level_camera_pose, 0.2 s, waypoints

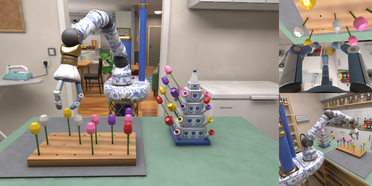R -274 229 603, -8 94 -33, 82 -13 -56, 41, tips 0 -28 147, 25 14 146, -25 15 147. Base. Camera 452, 0 28 96, 100 -1 0
R432557401492594467582487444041t500500500i500500500m500500500 B500500500

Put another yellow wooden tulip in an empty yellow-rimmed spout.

R419561397493594466581485443041i501500500
